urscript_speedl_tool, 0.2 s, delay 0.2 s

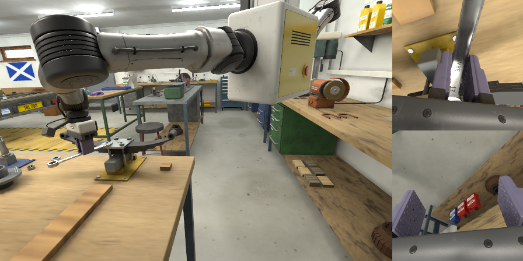R 381 46 1229, 0 100 0, 72 0 69, 94. L -390 254 630, 0 100 0, -82 0 57, 18. Base. Camera 383, -1 30 95, 100 4 0

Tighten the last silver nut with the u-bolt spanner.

speedl(in_tool([0.000, 0.000, 0.000, 0.00, 0.00, 0.00]), a=5) # right
rq_move(0) # right
speedl(in_tool([0.002, 0.058, -0.004, 0.00, -0.02, 0.70]), a=5) # left
rq_move(255) # left
set_base([0.000, 0.000, 0.00])
